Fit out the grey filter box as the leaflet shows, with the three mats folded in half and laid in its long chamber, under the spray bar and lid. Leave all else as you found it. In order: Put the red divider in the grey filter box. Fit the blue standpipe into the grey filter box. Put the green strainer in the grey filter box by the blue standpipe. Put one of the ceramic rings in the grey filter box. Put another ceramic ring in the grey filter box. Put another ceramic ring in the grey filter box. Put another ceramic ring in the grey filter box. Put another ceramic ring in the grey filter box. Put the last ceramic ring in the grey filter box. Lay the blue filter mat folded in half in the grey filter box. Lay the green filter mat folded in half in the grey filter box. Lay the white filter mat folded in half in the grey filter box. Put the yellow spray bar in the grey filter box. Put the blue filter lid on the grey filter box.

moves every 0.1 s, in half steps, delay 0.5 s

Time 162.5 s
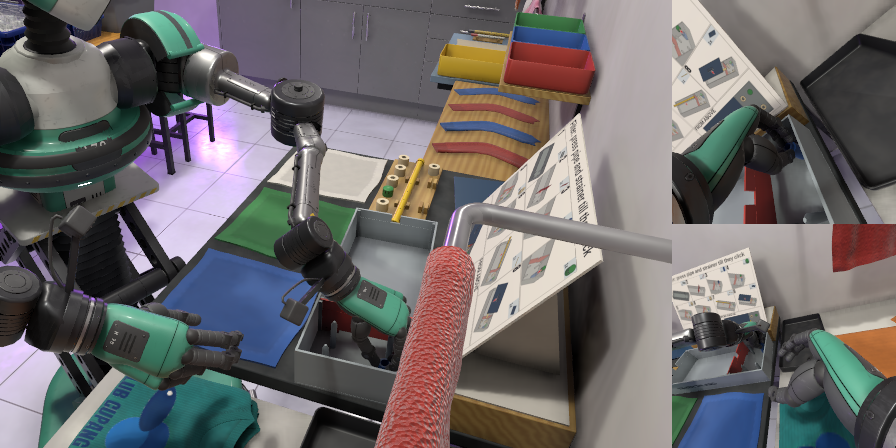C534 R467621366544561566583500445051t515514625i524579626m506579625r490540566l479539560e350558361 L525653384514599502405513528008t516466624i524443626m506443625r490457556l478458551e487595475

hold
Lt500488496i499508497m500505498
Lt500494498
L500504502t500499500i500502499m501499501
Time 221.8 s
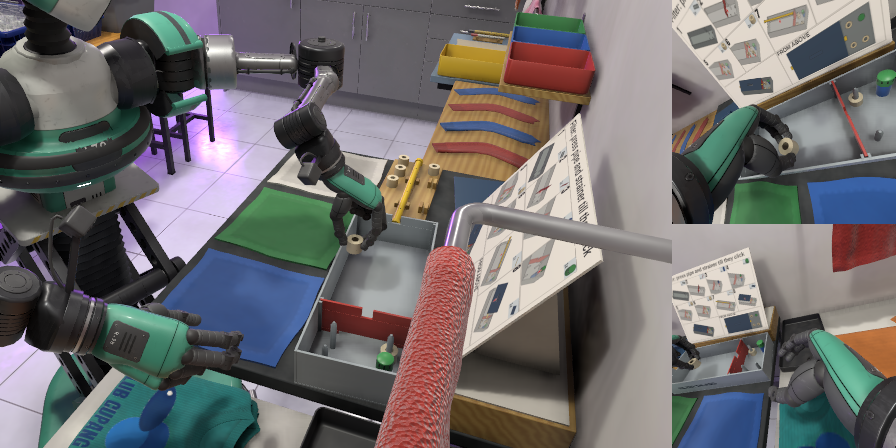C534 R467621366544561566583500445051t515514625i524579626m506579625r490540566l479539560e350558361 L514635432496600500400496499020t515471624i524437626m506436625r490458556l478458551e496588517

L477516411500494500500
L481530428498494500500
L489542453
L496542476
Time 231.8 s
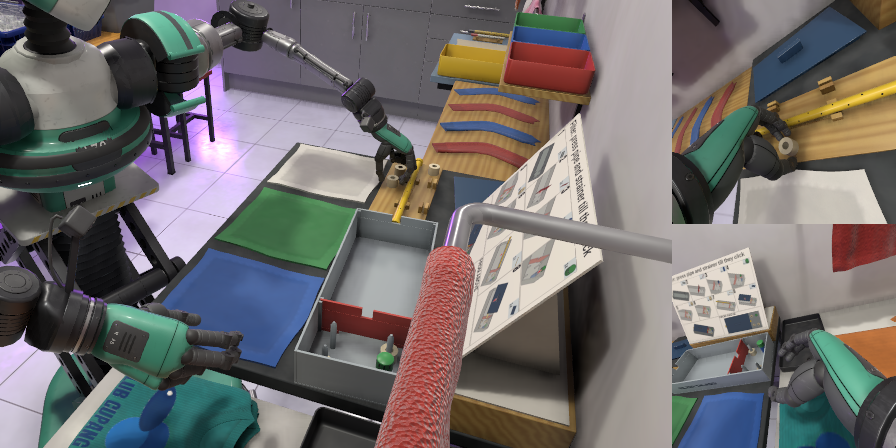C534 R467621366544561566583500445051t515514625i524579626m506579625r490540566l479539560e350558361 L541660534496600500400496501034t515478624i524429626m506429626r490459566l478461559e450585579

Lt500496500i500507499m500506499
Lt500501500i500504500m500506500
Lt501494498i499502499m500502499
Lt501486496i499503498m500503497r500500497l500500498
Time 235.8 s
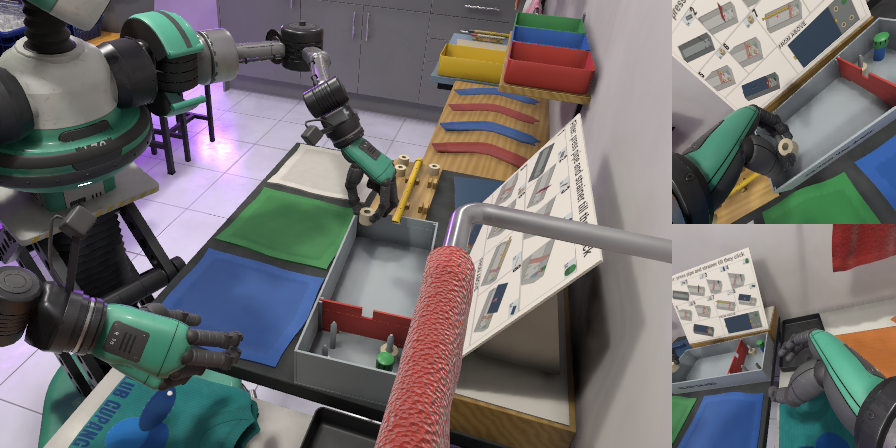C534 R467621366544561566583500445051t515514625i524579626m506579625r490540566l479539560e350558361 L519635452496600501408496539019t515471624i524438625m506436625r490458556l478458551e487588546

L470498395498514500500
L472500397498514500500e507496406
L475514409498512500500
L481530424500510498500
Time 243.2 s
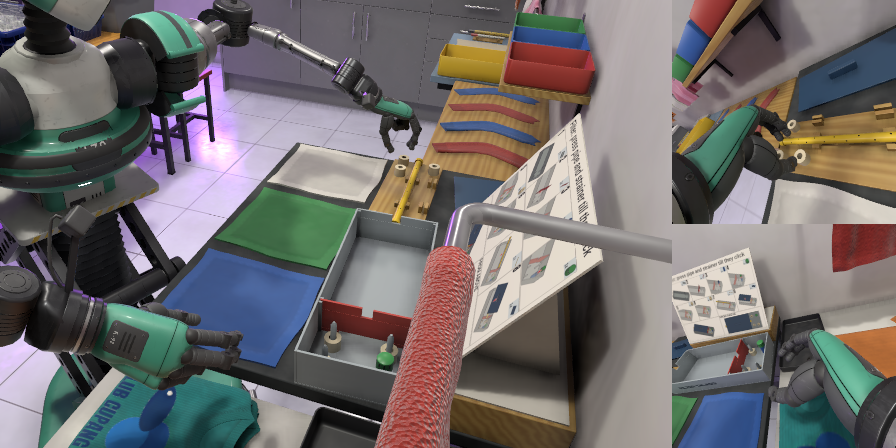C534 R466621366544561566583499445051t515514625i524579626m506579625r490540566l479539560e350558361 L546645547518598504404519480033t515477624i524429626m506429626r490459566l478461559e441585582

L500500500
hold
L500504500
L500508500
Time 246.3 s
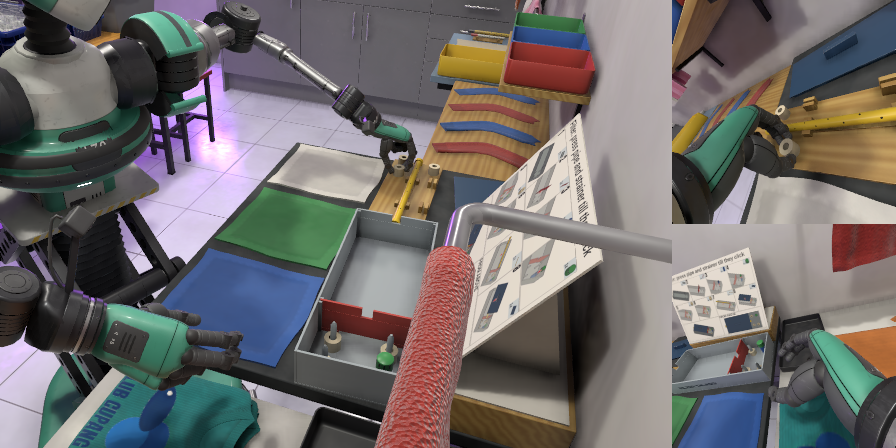C534 R467621366544561566583500445051t515514625i524579626m506579625r490540566l479539560e350558361 L547660548519598504404519480020t515473624i524437626m506438626r490459565l479461558e445587581

Lm500506498l500500498
Lt502486497r500499497l500499498
Lt502486496i499508498l500499498
Lt502485496r500499498
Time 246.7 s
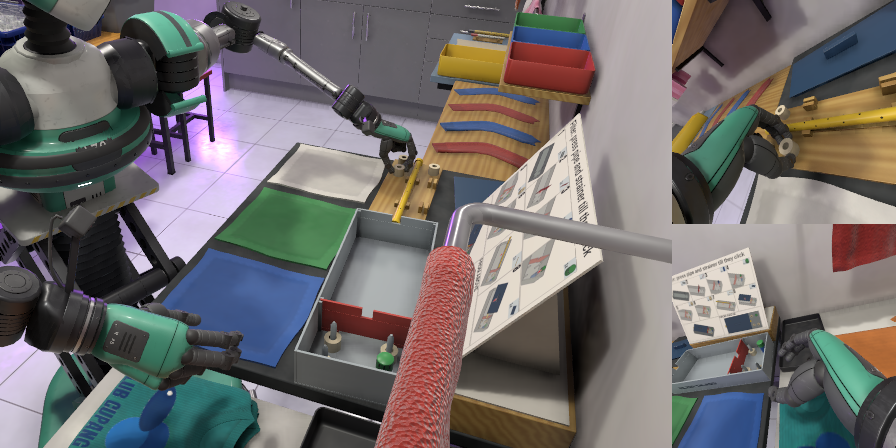C534 R467621366544561566583500445051t515514625i524579626m506579625r490540566l479539560e350558361 L547660548519598504404519480020t515472624i524437625m506438625r490459561l479460555e445587581

Lr500499498l500499499
hold
L500482500t502484495m499507497r500499499
L500460500i498509497
L500432500r500499500
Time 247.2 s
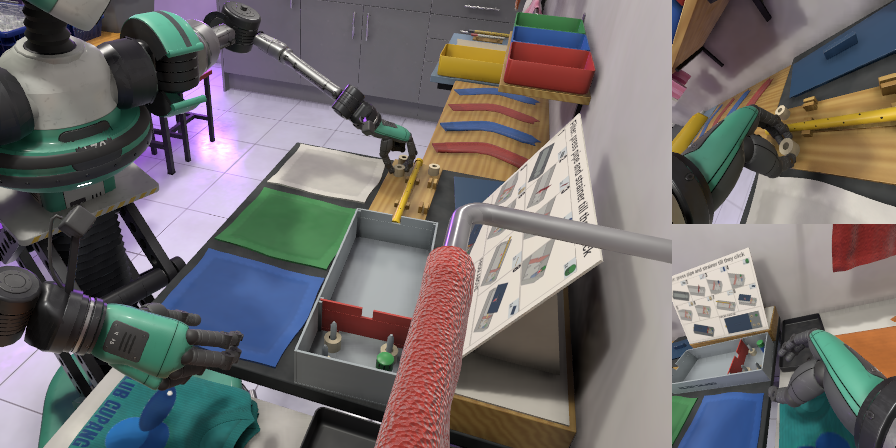C534 R467621366544561566583500445051t515514625i524579626m506579625r490540566l479539560e350558361 L547660548519598504404519480020t515472624i524437626m506438625r490459557l478459552e445587581

L498410498m500507497e481490504
L497408488t502483495e483494504
L495422469500502500500e498496500
L494450443500504500500e512498497
L492474419500506500500e531502491
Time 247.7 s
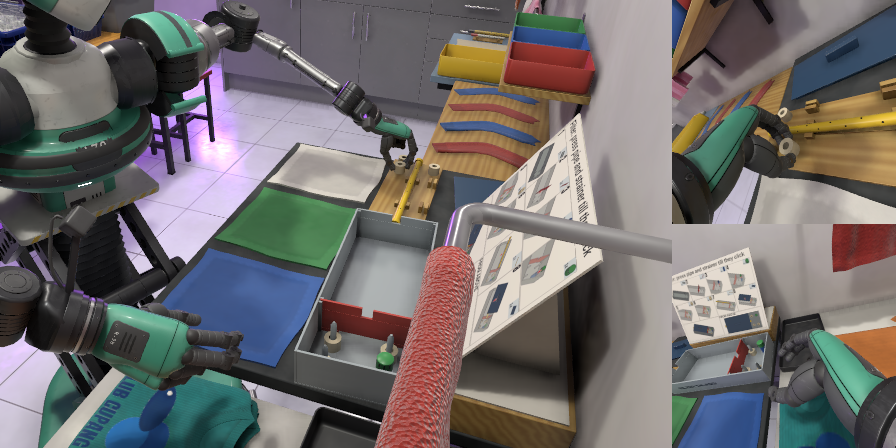C534 R467621366544561566583500445051t515514625i524579626m506579625r490540566l479539560e350558361 L547656548519598504404519480019t515472624i524437626m506438625r490458556l478458551e444586581

L490490401e543504488
L486498396500506502500e552504483
L486498394500506502500e556504479
L486498394500506500500e561506474
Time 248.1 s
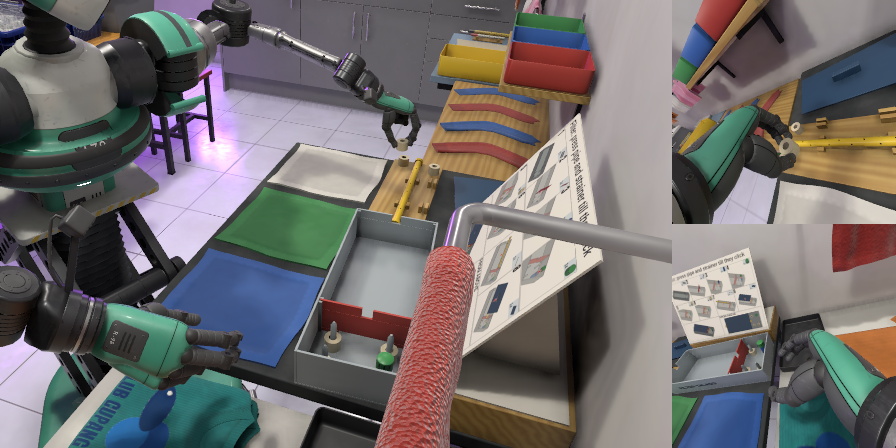C534 R466621366544561566583499445051t515514625i524579626m506579625r490540566l479539560e350558361 L547639546519598504404519480019t515472624i524437625m506438625r490457556l478458551e441585582

L486500394500506500500
L486498394500506500500
L486498396500506500500
L486498394498506500500
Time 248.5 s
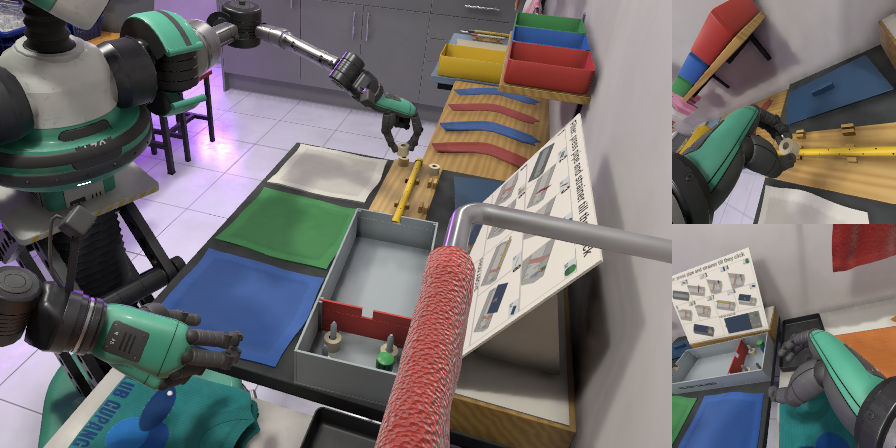C534 R467621366544561566583500445051t515514625i524579626m506579625r490540566l479539560e350558361 L544636524518598503403519484019t515472624i524437625m506438625r490457556l478458551e452585578

L486498394498506500500
L486498394500506500500
L486498396500506500500
L486498394500506500500
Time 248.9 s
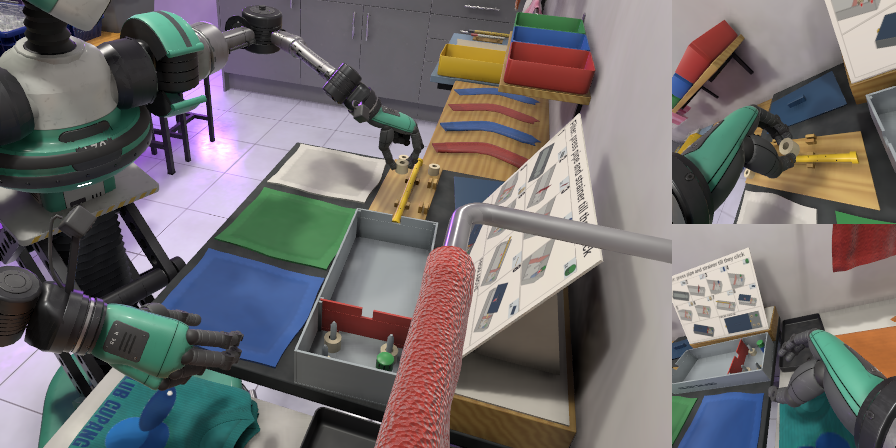C534 R467621366544561566583500445051t515514625i524579626m506579625r490540566l479539560e350558361 L541636503519598502402519488019t515472624i524437625m506438625r490457556l478458551e465586571

L486498394500506500500
L486498394500506500500e553500415
L486498396
L488496396500506500500
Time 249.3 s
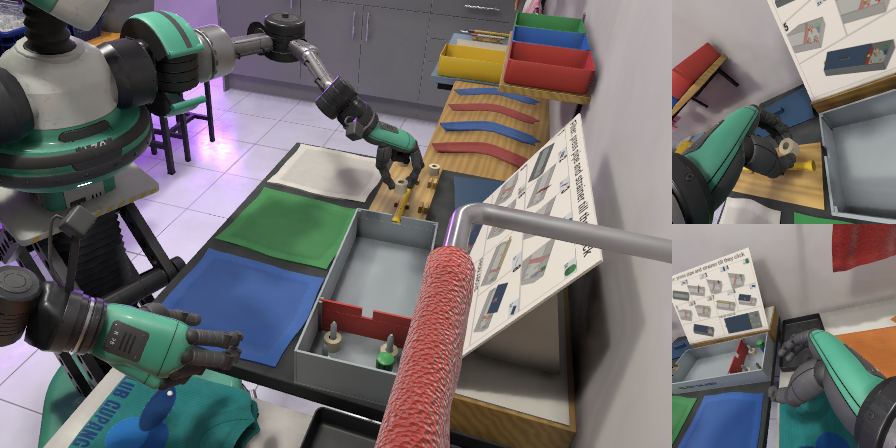C534 R467621366544561566583500445051t515514625i524579626m506579625r490540566l479539560e350558361 L539635481519598501402519492019t515472624i524437625m506438625r490457556l478458551e479588558

L486498396500506500500
L486498396498506500500
L486496394498506498500
L486498396500506498500e513498405
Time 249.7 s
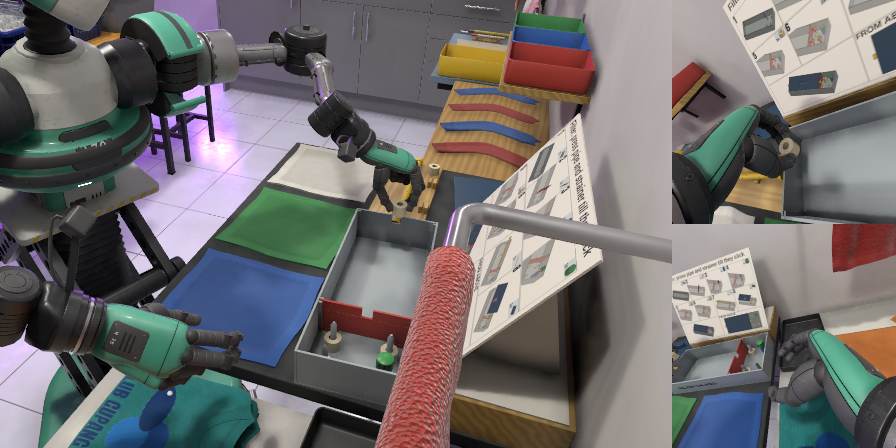C534 R467621366544561566583500445051t515514625i524579626m506579625r490540566l479539560e350558361 L536635459519598501402519496019t515472624i524437625m506438625r490457556l478458551e490589540

L486498396500506500500m500506498e506496400
L486496394498506500500e500498403
L486498394498506500500e492500401
L486500396498506498500
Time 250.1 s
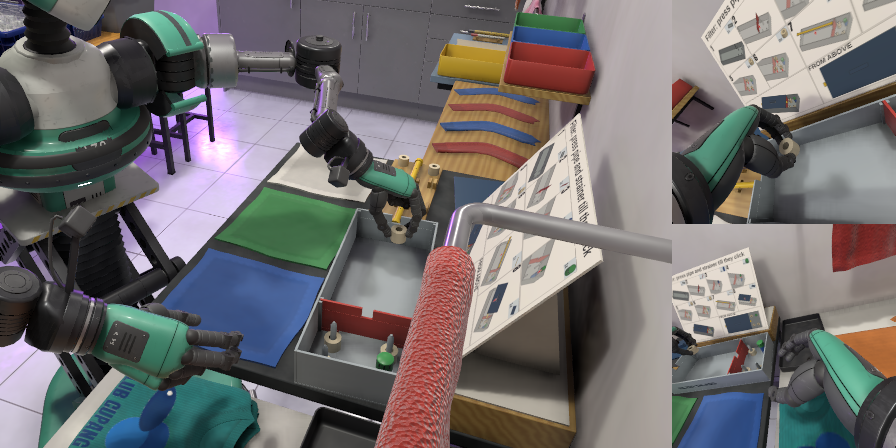C534 R467621366544561566583500445051t515514625i524579626m506579625r490540566l479539560e350558361 L534635441518598500402518499019t515472624i524437625m506438625r490457556l478458551e495590526

L487510408500506498500
L490528423
L495540447498502500500
L499542470498502500500
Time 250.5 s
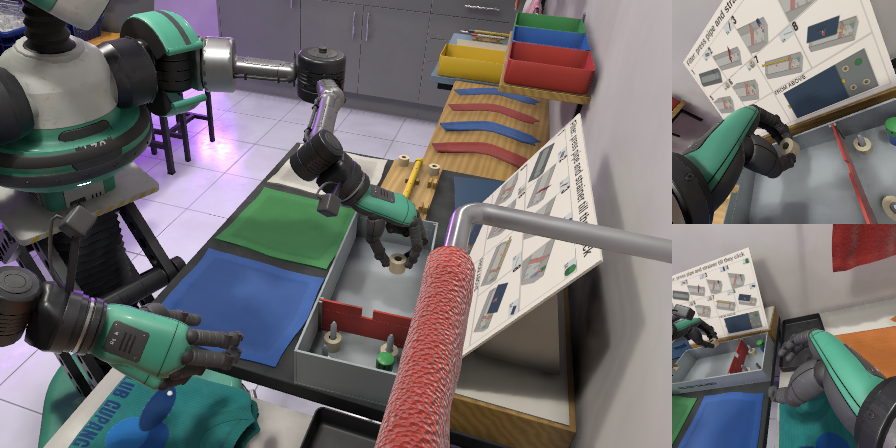C534 R467620366544561566583499445051t515514625i524579626m506579625r490540566l479539560e350558361 L531635419518598499402518503019t515472624i524437625m506438625r490457556l478458551e496589506

L499532490
hold
hold
hold
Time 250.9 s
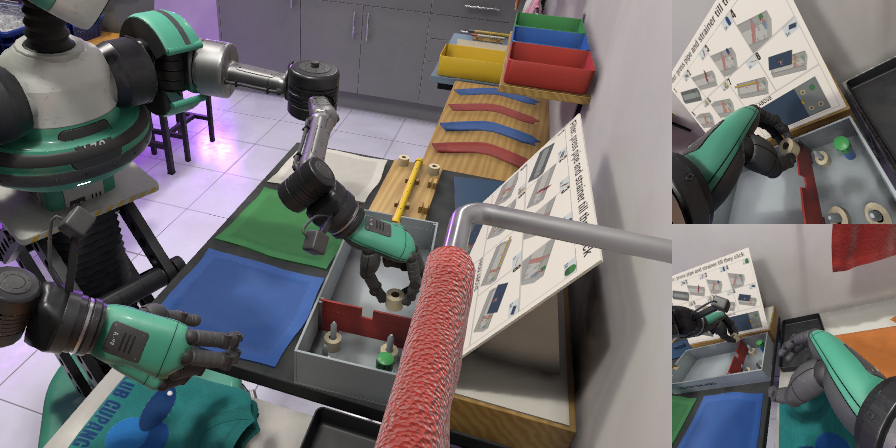C534 R467621366544561566583500445051t515514625i524579626m506579625r490540566l479539560e350558361 L528638398519598499402519507019t515472624i524437625m506438625r490457556l478458551e492592485

L500502500
L500506500
L500510500
L498510502
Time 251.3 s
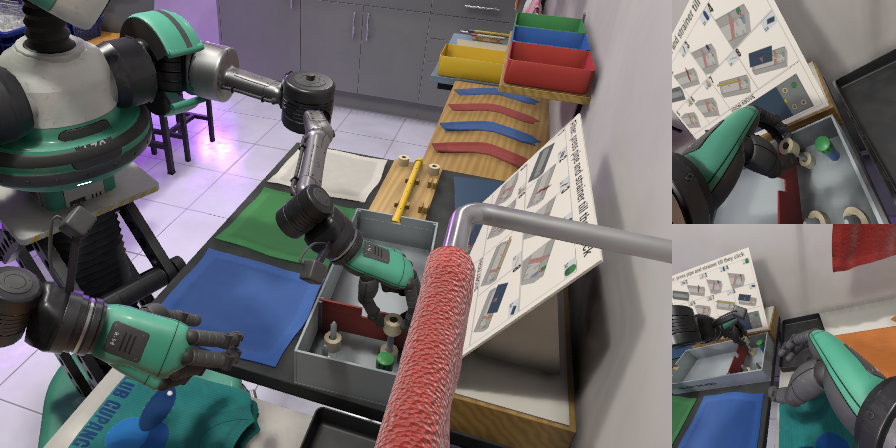C534 R467621366544561566583500445051t515514625i524579626m506579625r490540566l479539560e350558361 L528644396519598498402519508019t515472624i524437625m506438625r490457556l478458551e491594484

L498510502
L500510500
L500512500
L500512500e500498498
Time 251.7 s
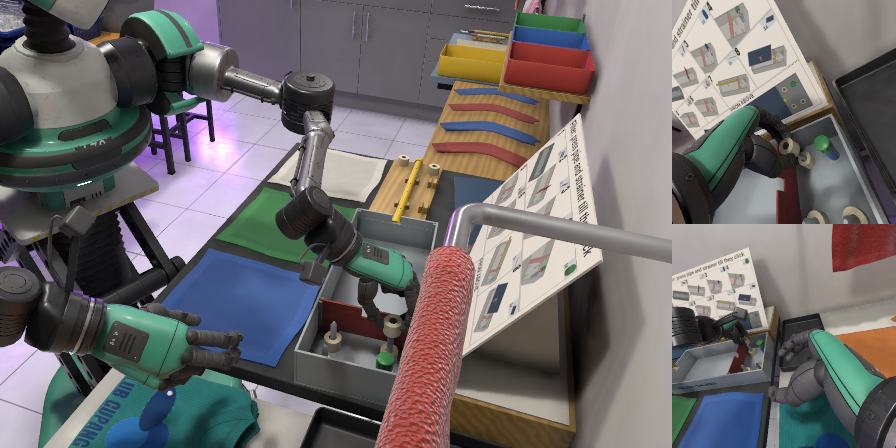C534 R467621366544561566583500445051t515514625i524579626m506579625r490540566l479539560e350558361 L528644396519598498402519508019t515472624i524437625m506438625r490457556l478458551e491594484

L500512500
L500508500
hold
L500502502
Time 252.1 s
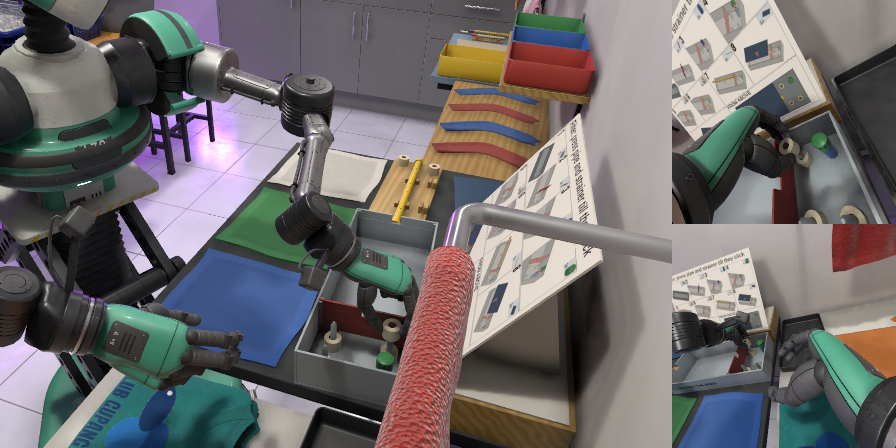C534 R467621366544561566583500445051t515514625i524579626m506579625r490540566l479539560e350558361 L528647396519598498402519508019t515472624i524437625m506438625r490457556l478458551e491596484

hold
L500500500
Lt502487497i499507498m500504499
L498498500t501496499i500502499m500501499
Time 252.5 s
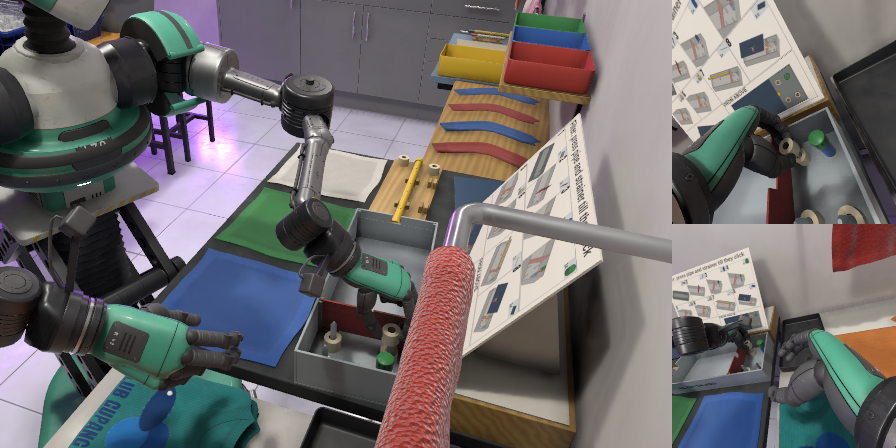C534 R467621366544561566583500445051t515514625i524579626m506579625r490540566l479539560e350558361 L528649396519598498402519508019t515472624i524437625m506438625r490457556l478458551e491596484

L496498500t500501500i500499500m500499500
Lt500501500i500499500m500499500
Lt500502500i500498500m500498500
L500496502t500502500i500498500m500498500
L500490502t500502500i500498500m500497500
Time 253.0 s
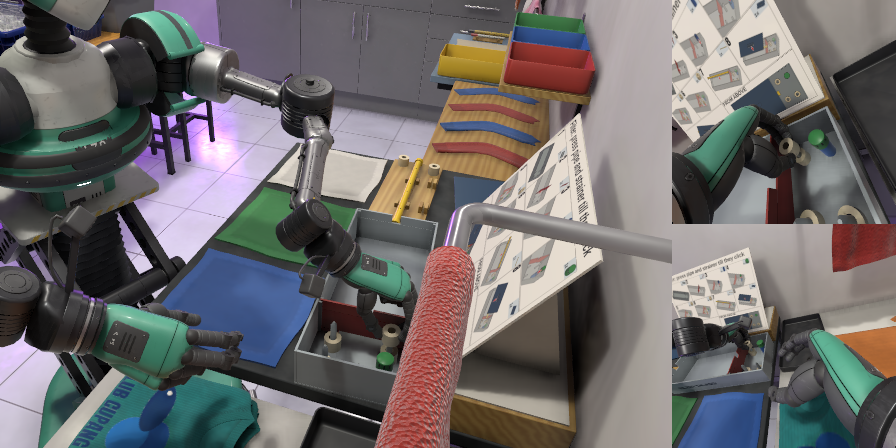C534 R467621366544561566583500445051t515514625i524579626m506579625r490540566l479539560e350558361 L528649396519598498402519508020t515472624i524437626m506438625r490457556l478458551e491596484

L500478500t500501500i500497500m500496500r500501502l501502502
L500470500t500499500r500502506l500501502
L500476500t500499500r500501505l500502505
Li499500500r500501503
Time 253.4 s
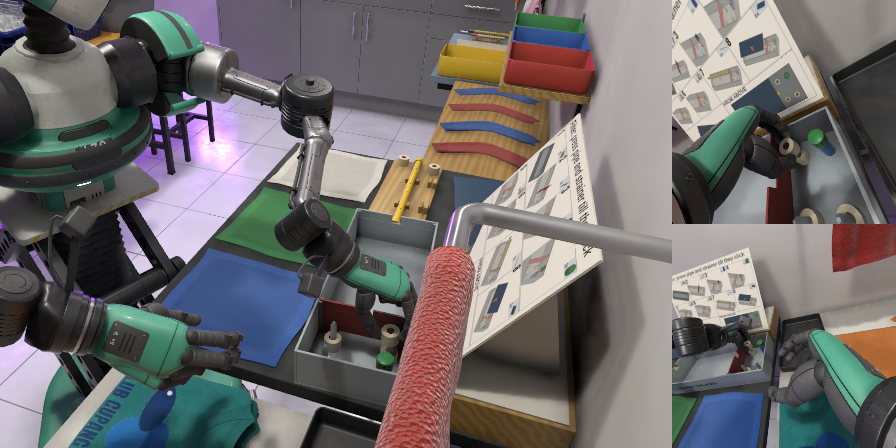C534 R467621366544561566583500445051t515514625i524579626m506579625r490540566l479539560e350558361 L528649396519598498402519508023t515474624i524435626m506436625r490457556l478458551e491596484

Lr500500502
Lr500500502l501500502
L500496502t500503500i500497500m500497500r500500502
L500480504500498500500r500500502l501500502
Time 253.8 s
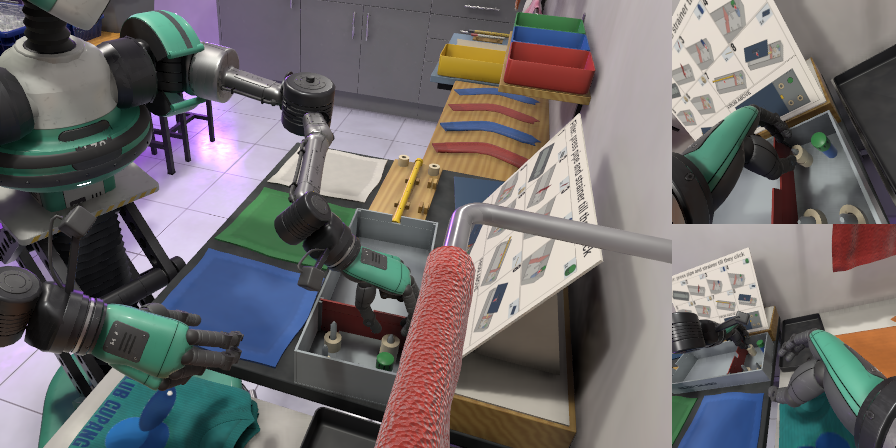C534 R467621366544561566583500445051t515514625i524579626m506579625r490540566l479539560e350558361 L528646396519598498402519508028t515475624i524432626m506432625r490458559l478460553e491595484

L501462510r500500502l500500502
L503456530500494502500
L508460557500490502500r500501501
L512474582498486504500e520484566
L514488600498484504500e520488580
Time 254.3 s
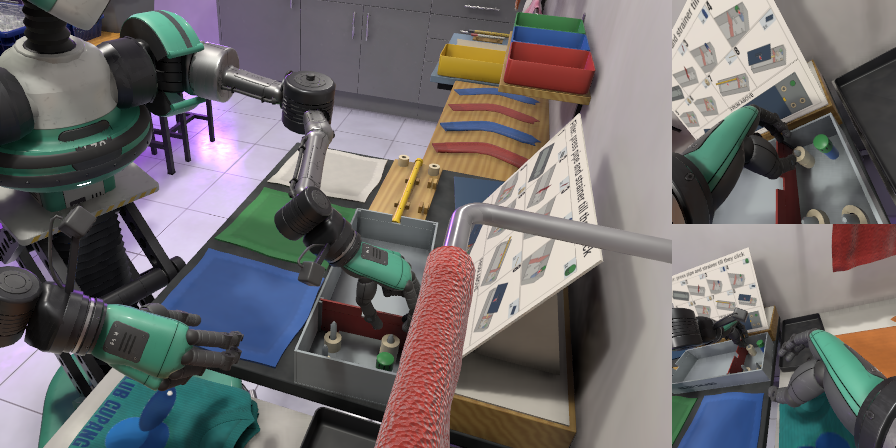C534 R467621366544561566583500445051t515514625i524579626m506579625r490540566l479539560e350558361 L528644396519598498402519508029t515475624i523431626m506431625r490459563l479461558e491594484

L513498608499482506500
L513502610499480506500
L515500608499480506500
L515502608500480504500
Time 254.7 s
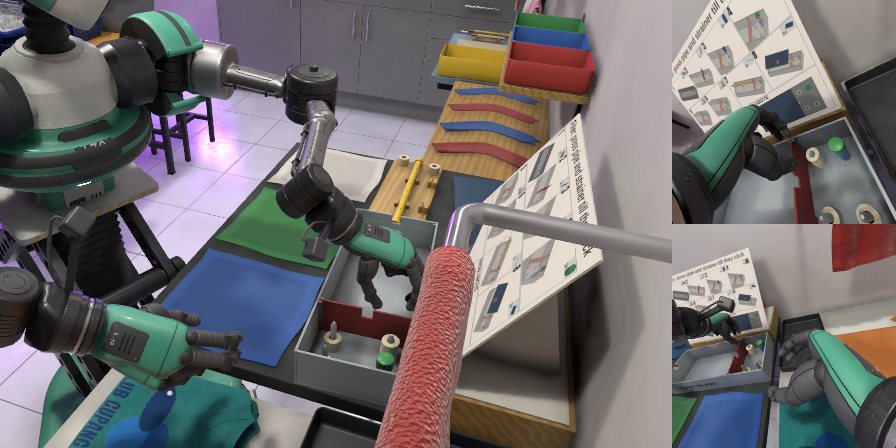C534 R467621366544561566583500445051t515514625i524579626m506579625r490540566l479539560e350558361 L528637402518598499402518504034t515477624i524428626m506428625r490459565l479461559e493591489

L515500608500480504500e494494586
L515500608499482506500e488492585
L515500608499482506500e481492587
L513500608499482506500
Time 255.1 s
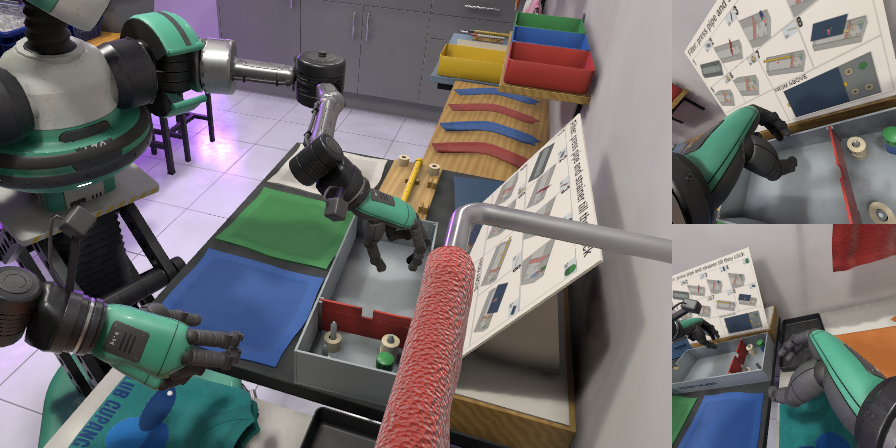C534 R467621366544561566583500445051t515514625i524579626m506579625r490540566l479539560e350558361 L531635422515599499402515491034t515477624i524428626m506428625r490460566l479461559e496590506

L513502608499480506500
L513500608499480506500
L516498606500480504500
L516500606500482504500
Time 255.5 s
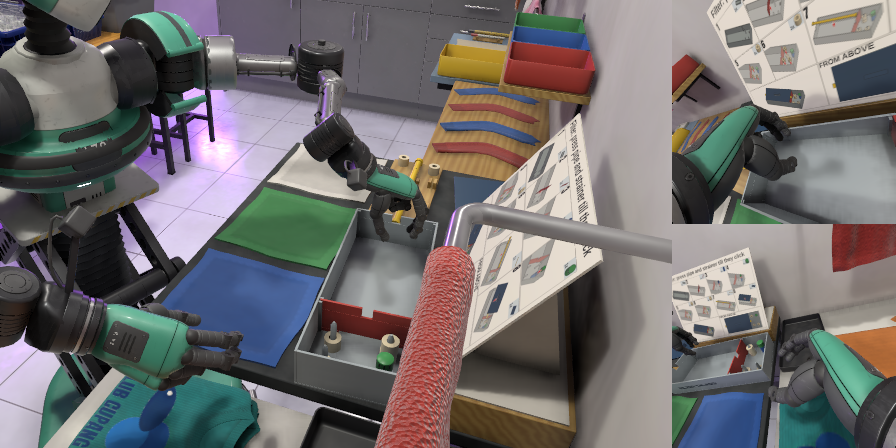C534 R467621366544561566583500445051t515514625i524579626m506579625r490540566l479539560e350558361 L534635445512599500403512478034t515477624i524428626m506428625r490460566l479461559e495590524

L515500608500482504500
L515500608498482504500
L513500608497480506500
L513500608499480506500
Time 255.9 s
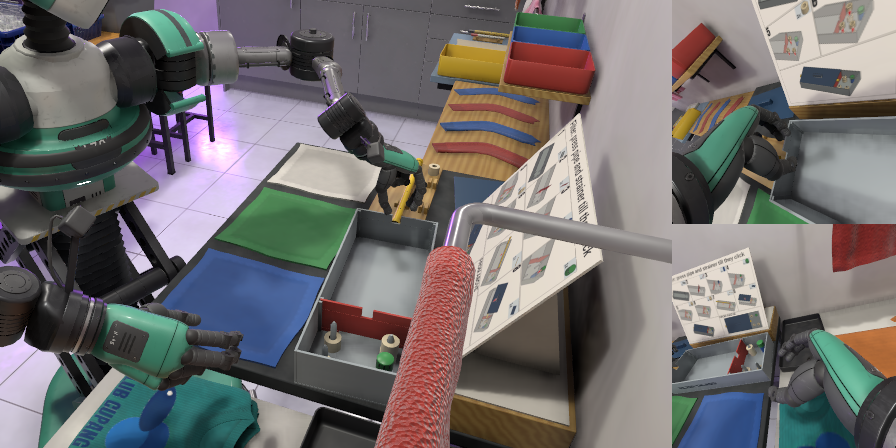C534 R467621366544561566583500445051t515514625i524579626m506579625r490540566l479539560e350558361 L537635467509600500407508465034t515477624i524428626m506428625r490460566l479461559e490589541

L515498608500480504500
L515498608500482504500e453496546
L515500608498482504500e454500540
L514500606498482504500e456502534
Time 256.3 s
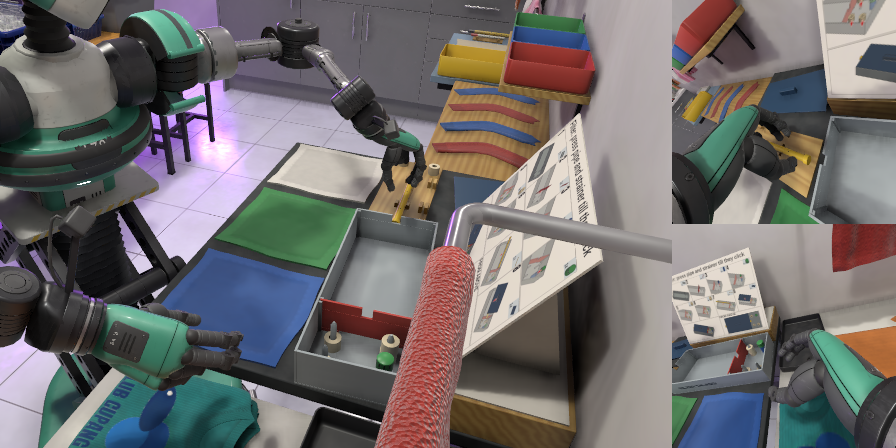C534 R467621366544561566583500445051t515514625i524579626m506579625r490540566l479539560e350558361 L540636491506600499413505451034t515477624i524428626m506428625r490460566l479461559e479587559

L515498608500480504500
L513500608500480504500
L513502608500482504500
L516504606500484504500
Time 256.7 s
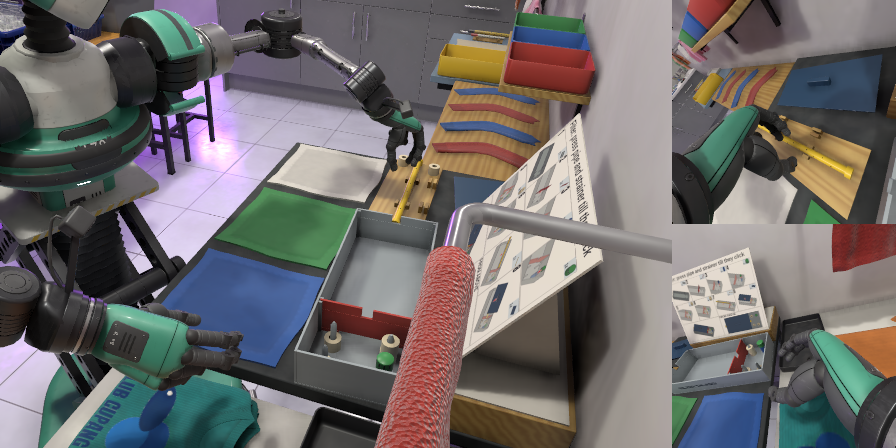C534 R467621366544561566583500445051t515514625i524579626m506579625r490540566l479539560e350558361 L543636513502600499420501440034t515477624i524428626m506428625r490460566l479461559e469586568

L518514602500486504500
L517528596500490502500
L514550580e487504507
L512566559e494508503
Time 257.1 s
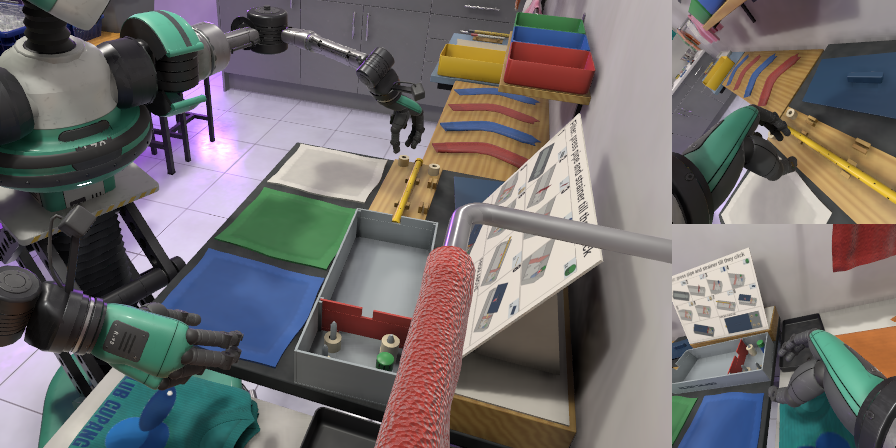C534 R467621366544561566583500445051t515514625i524579626m506579625r490540566l479539560e350558361 L546636533500600498428498431034t515477624i524428626m506428625r490460566l479461559e463585572

L507564533
L503552514
L500530502
L500512498
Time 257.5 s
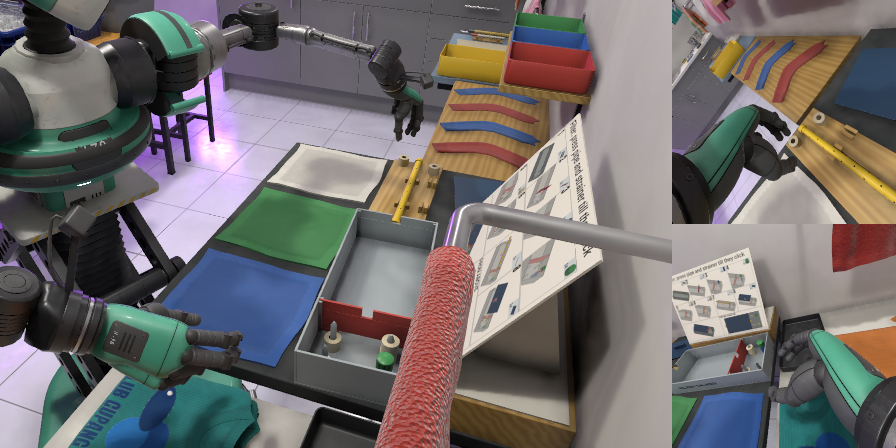C534 R467621366544561566583500445051t515514625i524579626m506579625r490540566l479539560e350558361 L549639554497600497435496424034t515477624i524428626m506428625r490460566l479461559e458584575

hold
hold
hold
L500504500
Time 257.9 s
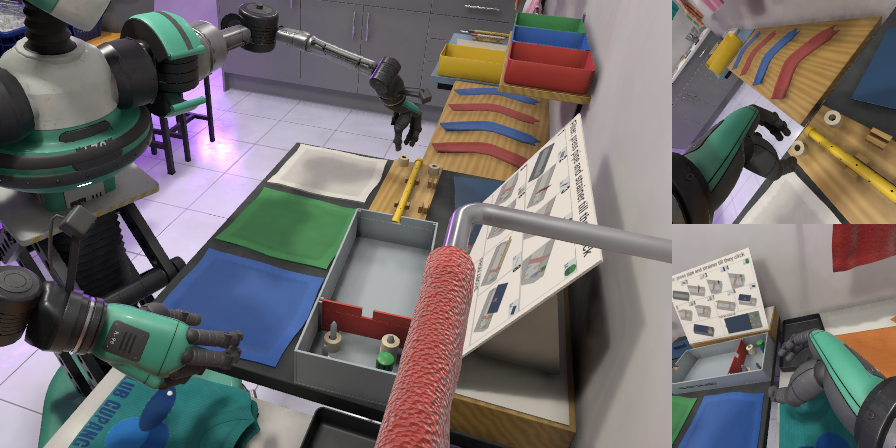C534 R467621366544561566583500445051t515514625i524579626m506579625r490540566l479539560e350558361 L551652562497600497435496424034t515477624i524428626m506428625r490460566l479461559e458585575

L500508500
L502510500
L502512500
L502512498
L502512498
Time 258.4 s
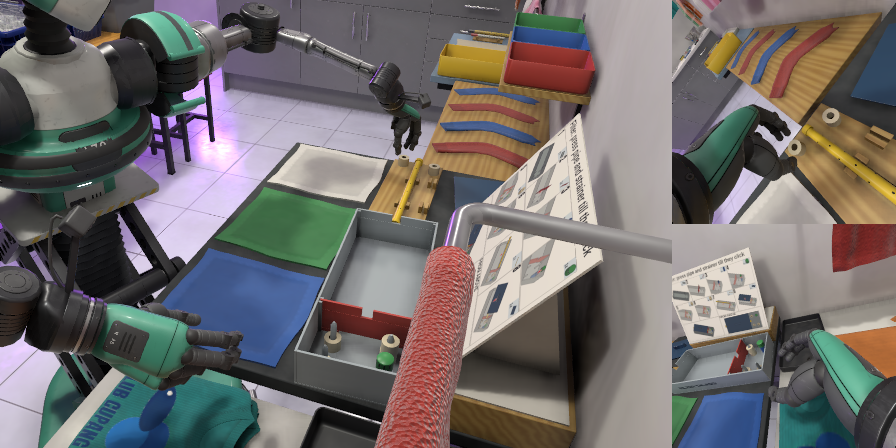C534 R467621366544561566583500445051t515514625i524579626m506579625r490540566l479539560e350558361 L551653562497600497435496424034t515477624i524428626m506428625r490460566l479461559e458585575

L502510498
L500510500
L500510500
L500512500
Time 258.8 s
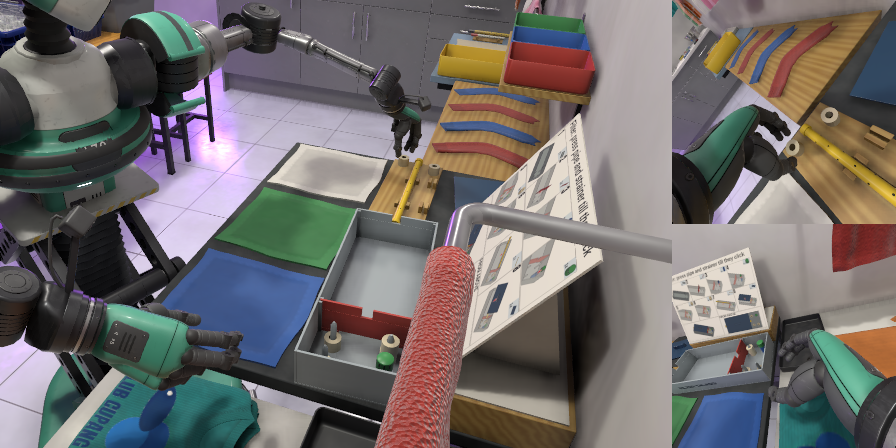C534 R467621366544561566583500445051t515514625i524579626m506579625r490540566l479539560e350558361 L551655562497600497435496424034t515477624i524428626m506428625r490460566l479461559e458586575

L500512500
L498512500
hold
hold
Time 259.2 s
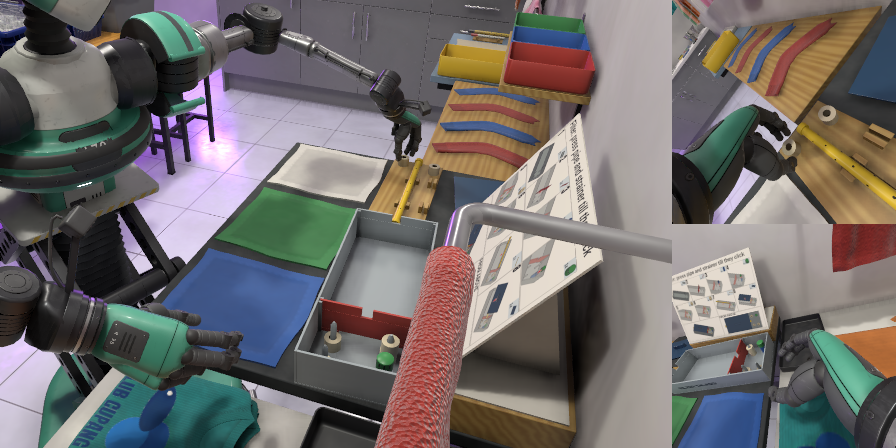C534 R467621366544561566583500445051t515514625i524579626m506579625r490540566l479539560e350558361 L551657562497600497435496424034t515477624i524428626m506428625r490460566l479461559e459586574

hold
Lt500497500i500504500m500504500
Lt500496500i500505500m500505500
Lt500496500i500506500m500505500
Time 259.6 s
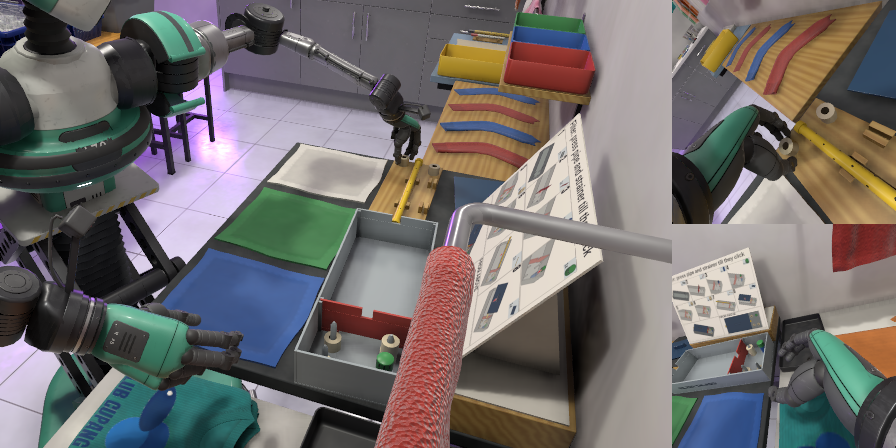C534 R467621366544561566583500445051t515514625i524579626m506579625r490540566l479539560e350558361 L551660562497600498435496424034t515477624i524428626m506428625r490460566l479461559e460586574

Lt500496500i500506500m500505500
Lt500496500i500506500m500505500
Lt500501500i500501500m500505500
Lt500497499i500503499m500502499
Lt501489497i499505498m500503498r500500498l500500498
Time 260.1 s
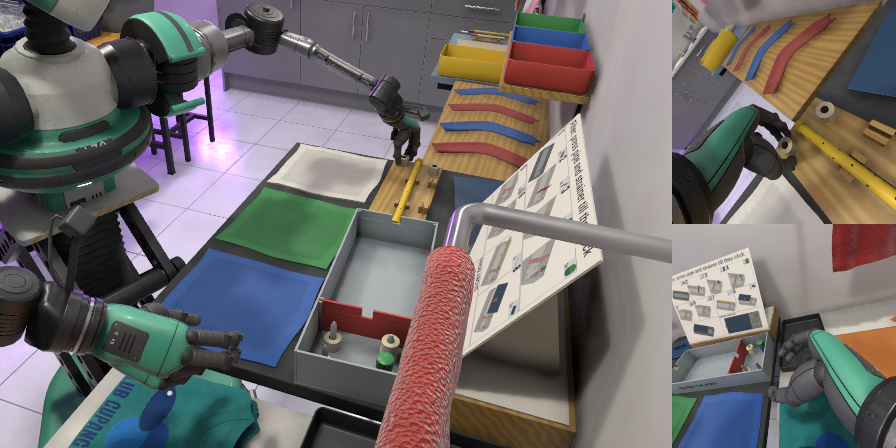C534 R467621366544561566583500445051t515514625i524579626m506579625r490540566l479539560e350558361 L551660562497600498435496424028t515475624i524432626m506432625r490460566l479461559e460586574

Lt502483495i499508497m500505497r500500497l501500497
Lt501487497i499506498m500504498
Li499507498m500505498r500500497l501499497
Lr500500497
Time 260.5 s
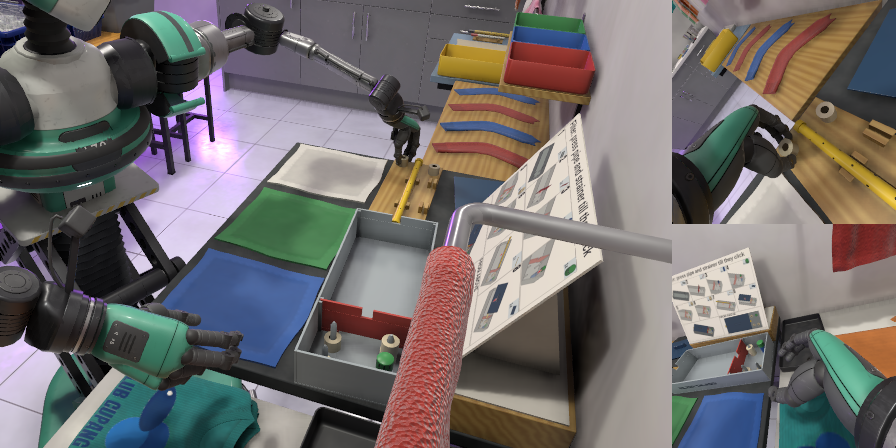C534 R467621366544561566583500445051t515514625i524579626m506579625r490540566l479539560e350558361 L551660562498600498435496424022t515474625i524436626m506436626r490460566l479461559e460586574

Lt501488497r500500497l500500498
Lt501487497r500500497l500500498
Ll500500498
Lt502487497i499508498m500506498r500499498l500499498
